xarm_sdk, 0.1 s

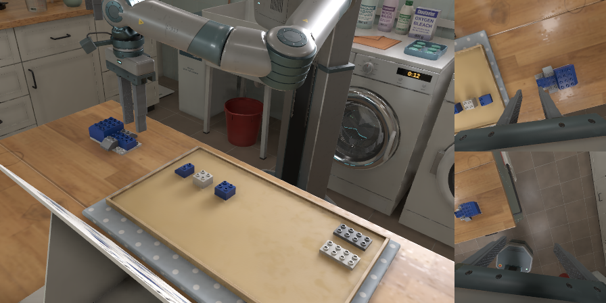R 655 -151 1113, 0 0 -100, 0 -100 0, 128. L 663 283 951, 1 1 -100, 29 -96 0, 44. Base. Camera 848 1099 1390, -40 -75 -53, -89 45 4
right.set_servo_cartesian([654.7, -150.6, 1113.4, -179.8, 0.0, 0.0])
right.set_gripper_position(850)
left.set_servo_cartesian([662.5, 282.6, 951.3, -179.7, -0.5, 16.9])
left.set_gripper_position(290)
base.move(0.0, 0.0, 0.0)

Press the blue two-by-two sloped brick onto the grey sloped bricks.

right.set_servo_cartesian([654.4, -150.4, 1113.6, -179.9, -0.1, 0.0])
left.set_servo_cartesian([646.2, 317.6, 952.4, -179.9, -0.2, 39.1])
